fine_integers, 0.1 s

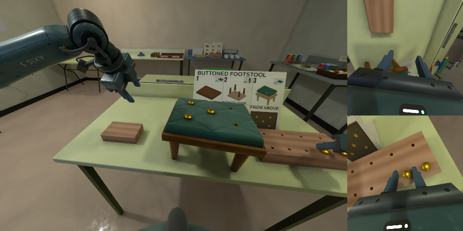R 399 -535 880, 60 -18 -78, -28 -96 1, 37. L 513 159 1033, 53 -11 -84, 82 -18 54, 59. Base. Camera 117 2 1204, 82 2 -57, 3 -100 0
39896,-53457,88007,28438,-3987,10030,3692,51285,15950,103332,20666,16678,4966,5949,0,0,0

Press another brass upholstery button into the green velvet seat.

39788,-53474,87093,28440,-4002,10044,3692,51270,15974,103327,20649,16688,4966,5949,0,12,0
